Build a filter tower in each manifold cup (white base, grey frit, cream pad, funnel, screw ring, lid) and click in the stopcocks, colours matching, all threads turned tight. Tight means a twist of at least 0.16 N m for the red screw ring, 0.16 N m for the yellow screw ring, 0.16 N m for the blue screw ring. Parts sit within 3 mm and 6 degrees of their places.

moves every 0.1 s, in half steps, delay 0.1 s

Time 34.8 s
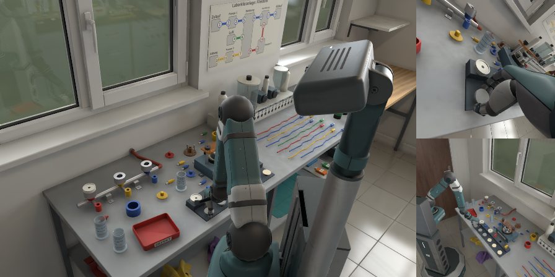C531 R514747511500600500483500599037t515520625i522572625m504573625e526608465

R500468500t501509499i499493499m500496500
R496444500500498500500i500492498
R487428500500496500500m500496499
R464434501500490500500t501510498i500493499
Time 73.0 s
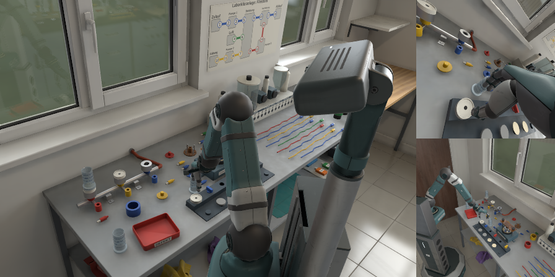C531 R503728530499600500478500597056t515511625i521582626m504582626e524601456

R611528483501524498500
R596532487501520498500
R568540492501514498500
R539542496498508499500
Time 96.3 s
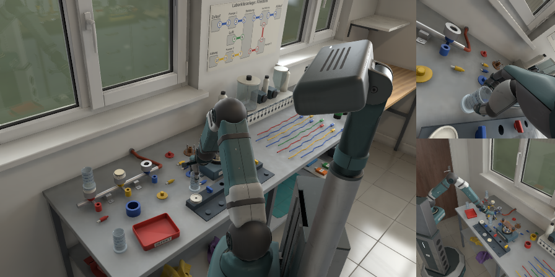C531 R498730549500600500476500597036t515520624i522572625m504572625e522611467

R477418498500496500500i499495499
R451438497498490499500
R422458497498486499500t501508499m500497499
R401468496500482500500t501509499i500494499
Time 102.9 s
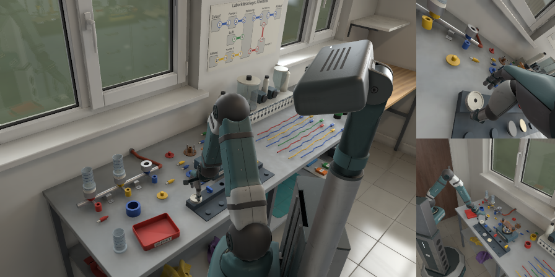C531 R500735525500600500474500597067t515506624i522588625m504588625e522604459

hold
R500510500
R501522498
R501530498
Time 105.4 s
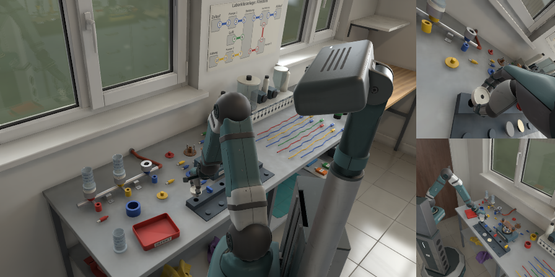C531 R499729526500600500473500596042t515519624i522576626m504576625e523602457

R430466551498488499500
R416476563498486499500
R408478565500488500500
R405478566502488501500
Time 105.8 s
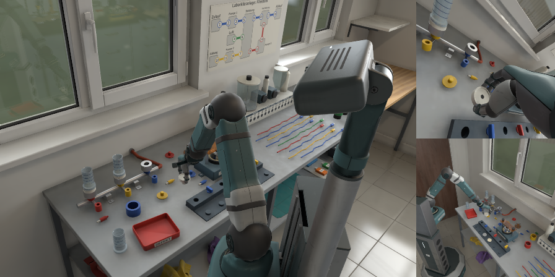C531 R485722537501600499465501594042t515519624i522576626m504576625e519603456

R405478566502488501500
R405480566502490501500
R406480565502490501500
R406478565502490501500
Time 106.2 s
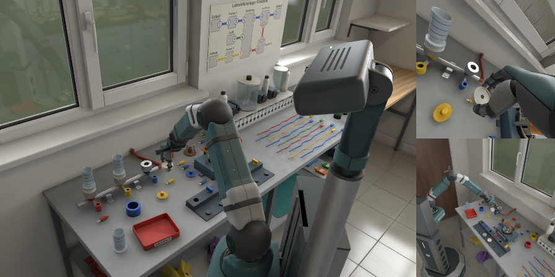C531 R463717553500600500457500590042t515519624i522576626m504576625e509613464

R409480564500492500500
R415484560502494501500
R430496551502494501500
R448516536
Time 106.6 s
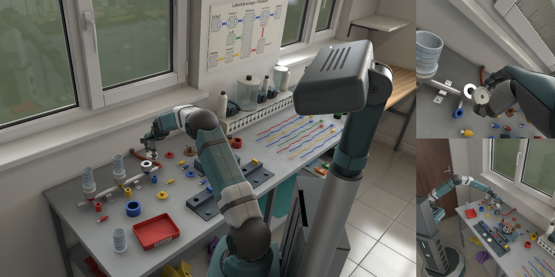C531 R447714564500600499452501588042t515519624i522576626m504576625e503623469

R468526521502498501500
R487522509
R497510503
R501504498
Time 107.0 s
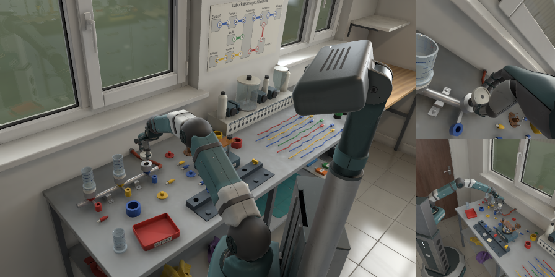C531 R442719568500600500451501587042t515519624i522576626m504576625e499632473

hold
hold
hold
R500508500
R500520500
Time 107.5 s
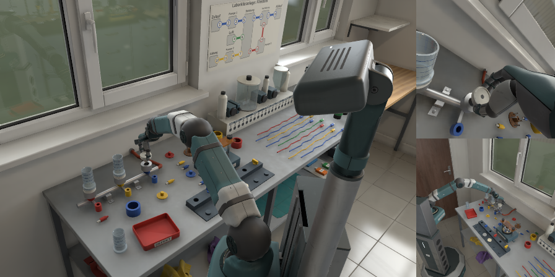C531 R442719568500600500451500587042t515519624i522576626m504576625e499632473

R501528498
R501530498
R500530500
R500526500
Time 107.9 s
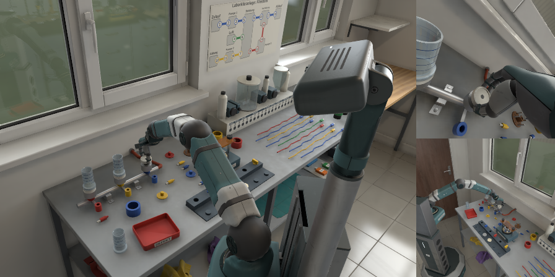C531 R442725567500600500451500587042t515519624i522576626m504576625e498634474

R500518500
R500510500
R500504500
hold
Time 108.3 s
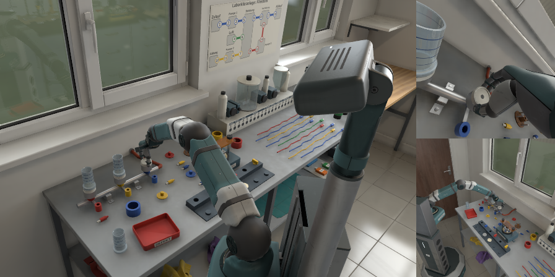C531 R442728568500600500451500587042t515518624i522576626m504576625e498637475

Rt500520496
hold
Rt500515497i499490498m501495499
R500500500t501505500i500497500m500498500
Rt501499500i500501500m500501500
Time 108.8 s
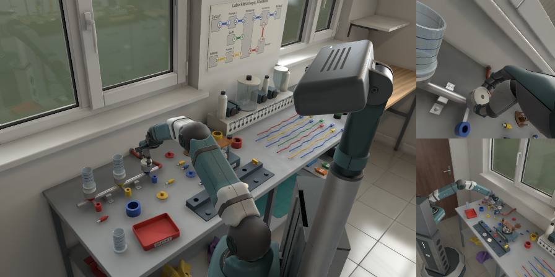C531 R442728568500600500451500587043t514518624i522576625m504576625e498637475

Rt501497500i500503500m500503500
R500500500t501496500i500505500m500505500
Rt501492500i500508500m500508500
Rt500494500i499506500m500505500
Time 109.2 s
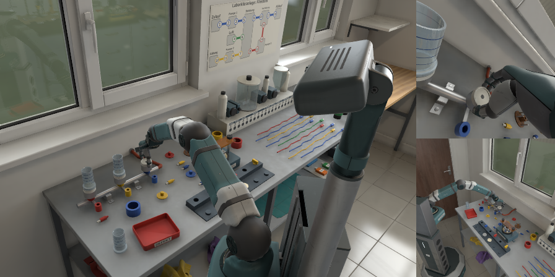C531 R442728568500600500451500587049t515515624i522579626m504579625e498637475

Ri499503500
R500490500t500502500i499498500m500498500
R500472500
R505454498t500502500
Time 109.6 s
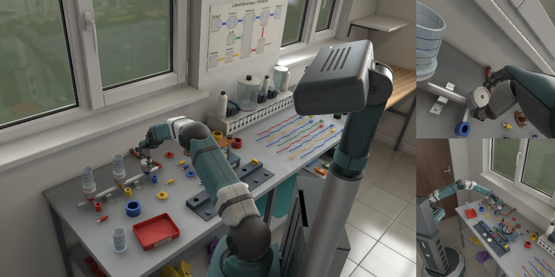C531 R442728568500600500451500587059t515510624i521584626m504584625e498636475

R519442493500502500500
R538448489500504500500
R560472484500508500500
R580496480500510500500
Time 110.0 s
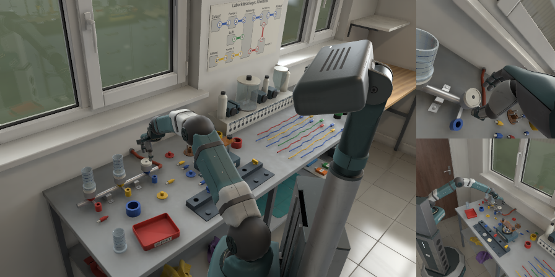C531 R447717566500600500453500588056t515511624i521582626m504582625e503625471

R593512475498512499500
R601518472498514499500
R606520470500514500500
R606520470500514500500
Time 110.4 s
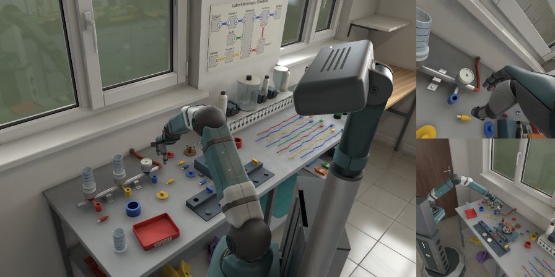C531 R464719561500600500460500592056t515511624i521582626m504582625e509618469

R606520472498516499500
R607520473498516499500
R607520473498516499500
R607518473498516499500
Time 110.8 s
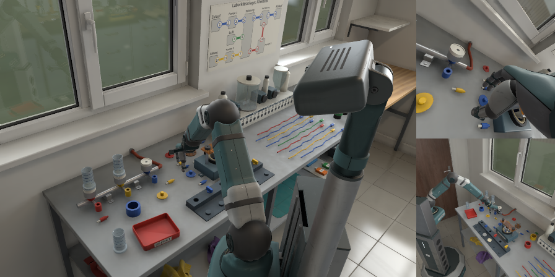C531 R488723555500600500472500596056t515511624i521582626m504582625e520610465

R607520473500518500500
R607520473500518500500
R607520473498518499500
R607520473498520499500
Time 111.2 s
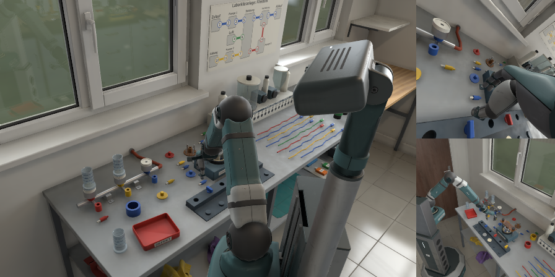C531 R507727549500600500483500599056t515511624i521582626m504582625e526608464

R608520471500520500500
R606520472500520500500
R598520475500520500500
R580526480500516500500
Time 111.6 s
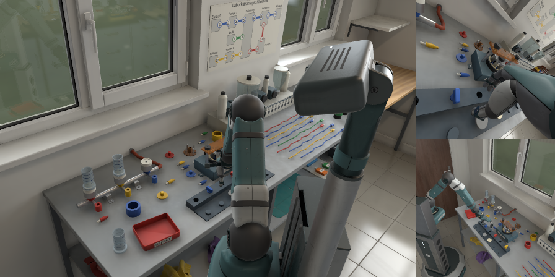C531 R528731543500600500498500600056t515511624i521582626m504582625e535607464

R552536487501510498500
R529538494
R512528497498502499500
R504512500
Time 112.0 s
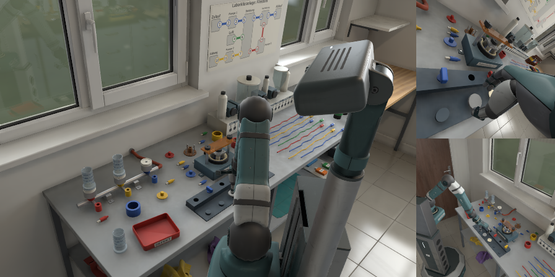C531 R540738541500600501506499600056t515511624i521582626m504582625e540609467

hold
R500500500
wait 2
R500510500
R501522498
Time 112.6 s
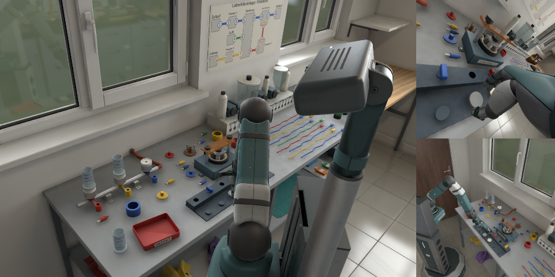C531 R540739540500600500506500600056t515511624i521582626m504582625e540610468

R500532500
R500534500
R500524500
R501512498
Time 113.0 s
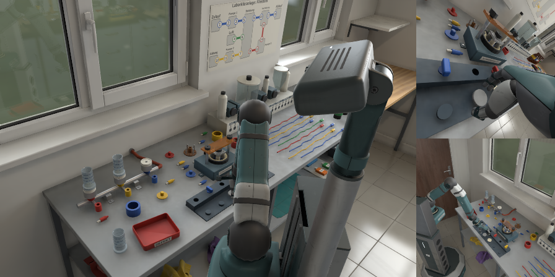C531 R541745540500600500506500600056t515511624i521582626m504582625e540614471

R500504500
hold
hold
hold
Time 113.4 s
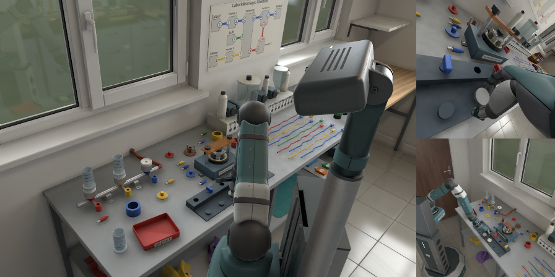C531 R541747540500600500506500600056t515511624i521582626m504582625e540615472

R499500497t500511500i500489500m500488500
hold
Rt500511500i500488500m500488500
Rt500503500m500495500
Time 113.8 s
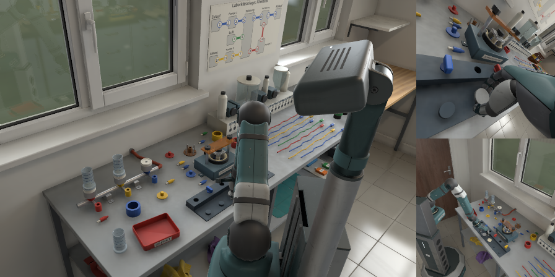C531 R540747540500600500506500600038t515520625i521573626m504572625e540615472

Rt500501499i500498499m500500499
Rt501506499i500497499m500500499
Rt501511498i500495498m500498499
hold
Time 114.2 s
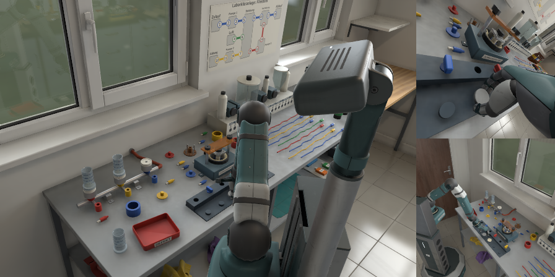C531 R540747540500600500506500600037t515520624i521571626m504571625e540615472

R500488500i500493499m501496500
R500470500t500507499i500494499
R497448501500498500500m500497499
R489432504
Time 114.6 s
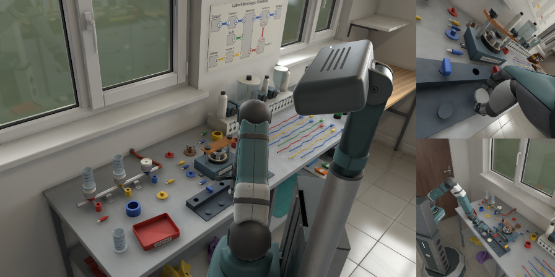C531 R540743540500600500506500600036t515520624i521571625m504571626e540613470

R472432509500494500500t501508499
R447450515500488500500
R421470523500484500500
R403480528500480500500
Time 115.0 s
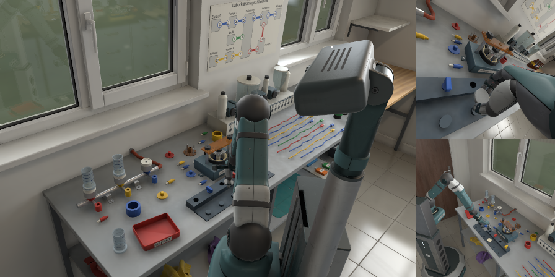C531 R533731542500600500500500600036t515520624i521571625m504570625e537606463

R394484528500480500500
R392482529500480500500t501509498
R392482529500480500500t501510498
R390484528500480500500
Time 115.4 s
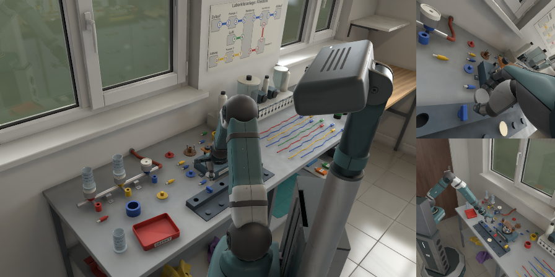C531 R512727548500600500485500599035t515520624i521571625m504570625e529607464

R391484527500482500500i499494499m501497499
R393482527502482501500i499493499
R392482529502484501500t501511498m500496499
R390484528500484500500
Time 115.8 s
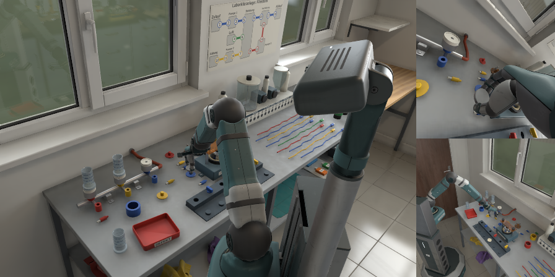C531 R490724554500600500472500596035t515521624i521571626m504571625e520610466

R390484528500484500500
R393482527502484501500
R394482528502486501500
R393484527502486501500
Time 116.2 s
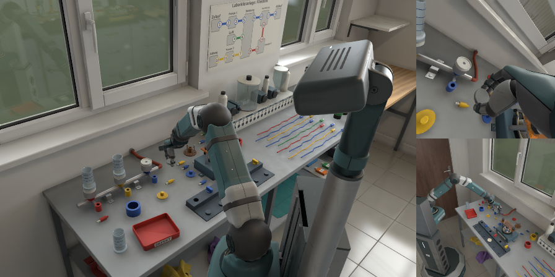C531 R468720561501600500461500592035t515521624i521571626m504570625e511616468

R395486526500488500500
R405490524500490500500
R423502519502492501500
R446520512502494501500
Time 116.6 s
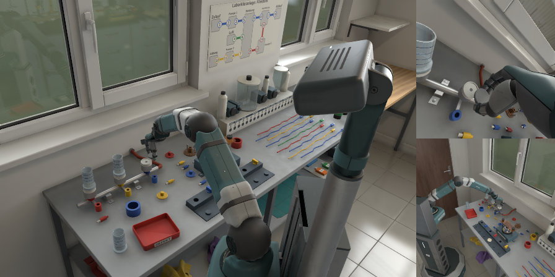C531 R448718566501600499453501588035t515521624i521571626m504570625e503626472

R468528507
R488522503
R496510500
hold
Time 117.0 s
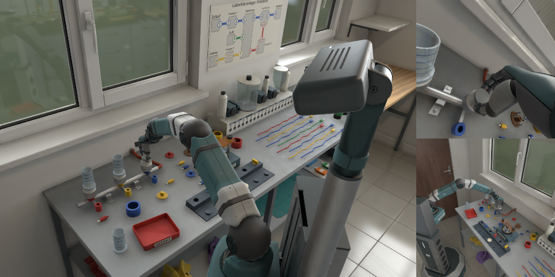C531 R442722568500600500451500587035t515521624i521571626m504570625e499634474

hold
hold
R502508501
R502516501
R501516503
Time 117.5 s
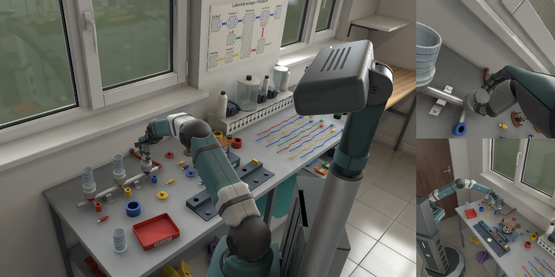C531 R442723567500600500451500587035t515521624i521571626m504570625e498634474

R499508502
hold
hold
hold
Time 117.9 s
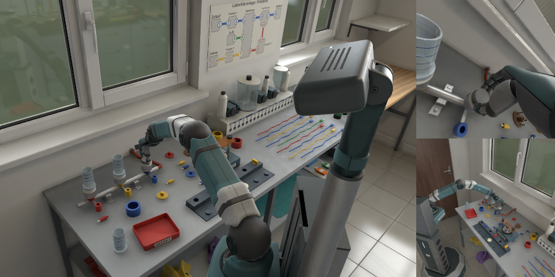C531 R442725568500600500451500587035t515521624i521571626m504570625e498635475

R501502498t500505499i500496499m500498499
Rt500499500i500499500m500499500
R500502500t500498500i500502500m500502500
R500502500500500500500t500497500i500505500m500505500
Rt500493500i500510500m500511500
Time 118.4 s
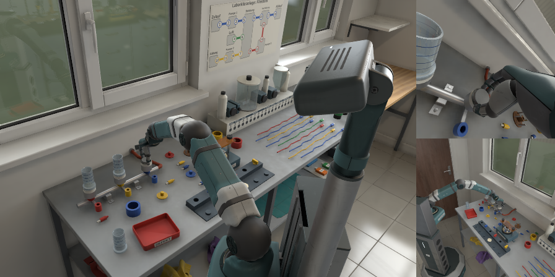C531 R442726568500600500451500587039t515518624i521572626m504571625e498635475

R500502500t500494500i500508500m500511500
Rt500497500i500504500
Rm500501500
R500496500
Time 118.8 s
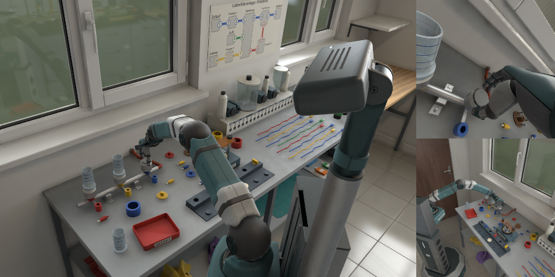C531 R442726568500600500451500587054t515513624i521580626m504582625e498636475

R501480498
R503460497
R518448491
R533450480500502500500
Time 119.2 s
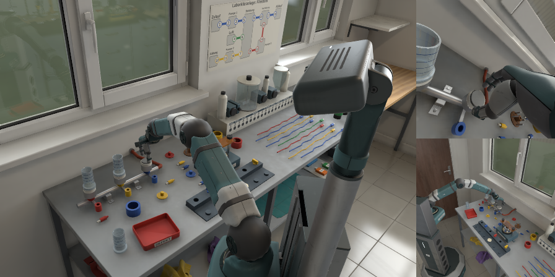C531 R442721567500600500451500587053t515513624i521580626m504581625e499633474

R557470467500506500500
R577494458500508500500
R591512456500510500500
R598518455498512499500
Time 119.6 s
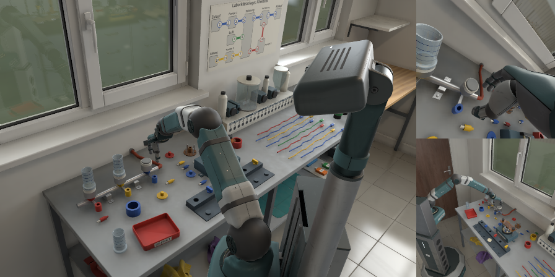C531 R455716560500600501455499589053t515513624i521580626m504581625e505620468

R603518459498514499500
R605518463498514499500
R607518468498516499500
R609518473498516499500
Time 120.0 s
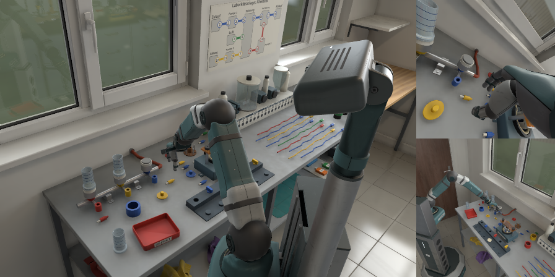C531 R476720552500600500464500593053t515513624i521580626m504581625e513611464

R611518479500518500500
R613520484500518500500
R613520488498520499500
R614518496498520499500
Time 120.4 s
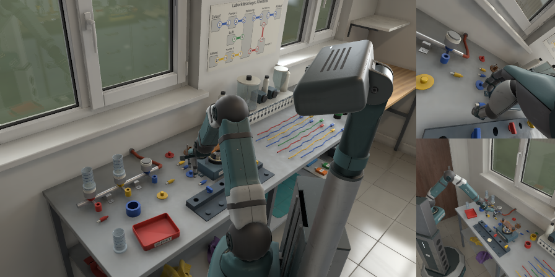C531 R499724547500600500477500597053t515513624i521580626m504581625e522607462

R616518501500522500500
R616518505500522500500
R615518509500522500500
R614518515500522500500
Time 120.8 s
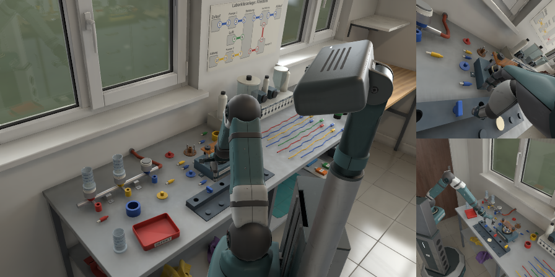C531 R522728548500600500493500600053t515513624i521580626m504581625e531607463

R614518520500522500500
R613520523499520497500
R603522525501518498500
R587526522500516500500
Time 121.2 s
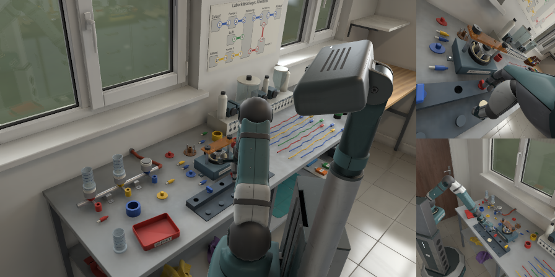C531 R544732552500600500508500600053t515513624i521580626m504581625e540610467

R557536515500510500500
R530542507
R512534503
R504518500
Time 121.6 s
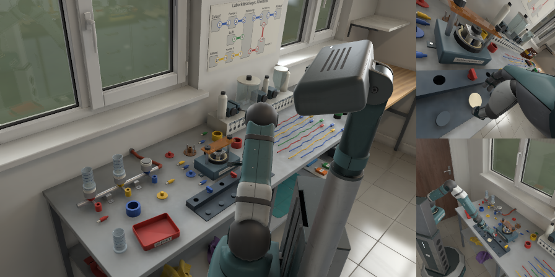C531 R554739555500600499514501599053t515513624i521580626m504581625e546616472

R503506499
R501502498500500500500
hold
R500500500
R500502500
R500510500
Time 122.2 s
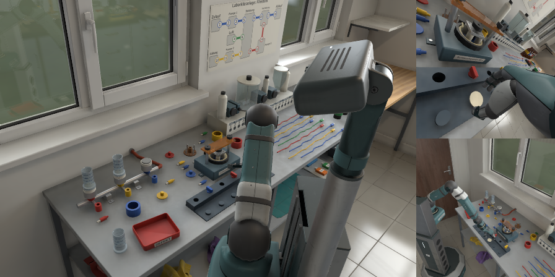C531 R555741555500600500514500599053t515513624i521580626m504581625e546618473

R500520500
R500528500
R500530500
R500524500
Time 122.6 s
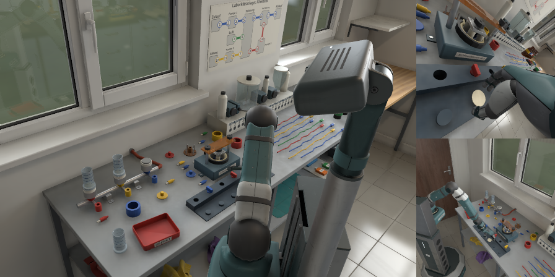C531 R555744555500600500514500599053t515513624i521580626m504581625e547620475

R500512500
R500504500
hold
hold
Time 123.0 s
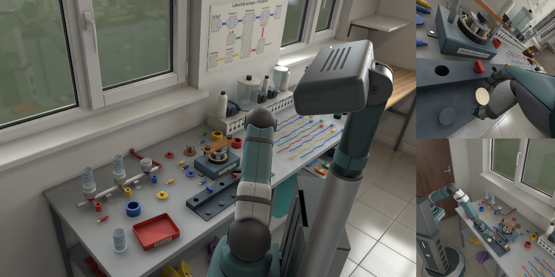C531 R555748555500600500514500599053t515513624i521580626m504581625e547623477

Rt500512500i500488500m500489500
hold
Rt500511500i500492500m501489500
Rt500498500i500499499m500495500
Rt500502499i500495499m500501500
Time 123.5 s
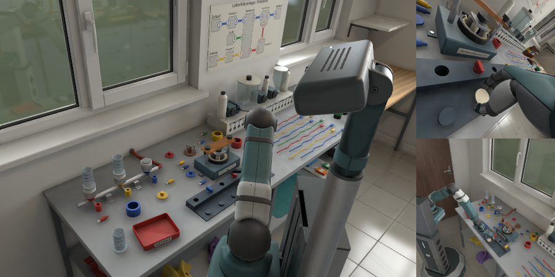C531 R555748555500600500514500599036t515521625i521572626m504571625e547623477

Rt501506499
R500488500m500501500
R500468500t501507499i500496499m500498499
R496446498i500495499
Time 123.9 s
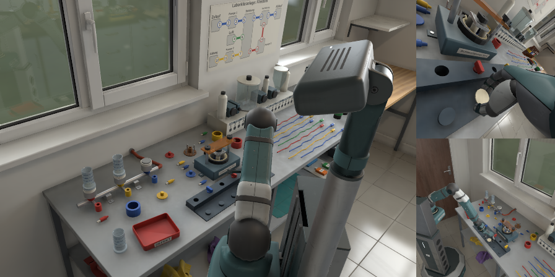C531 R555747555500600500514500599036t515520624i521571626m504572625e547622476

R491428496
R473430492500496500500
R446448484500490500500
R420468478500484500500
